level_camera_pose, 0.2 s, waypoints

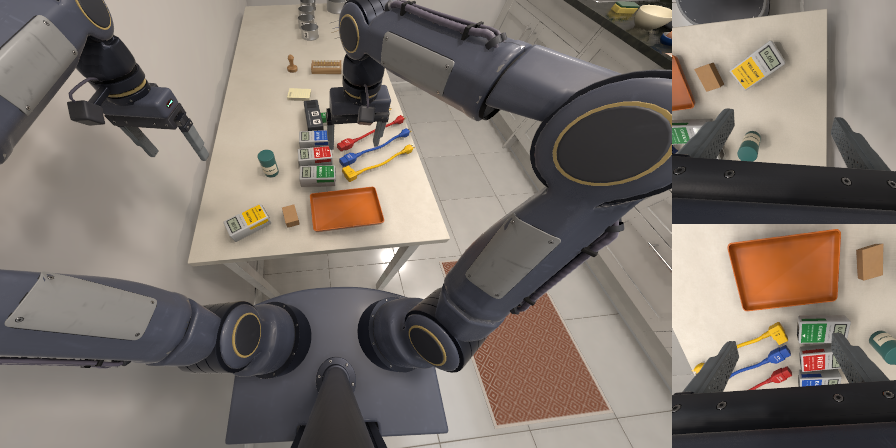R 42 369 422, -3 100 8, -99 -2 -12, 96. L -327 333 352, 0 100 -1, -100 0 9, 100. Camera 618, 0 88 48, 100 0 0
R511592356497600508401498488096 L418583338500600499400500509100

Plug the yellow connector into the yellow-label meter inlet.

R513602361492598520402496478056 L421591335499600498403499525084
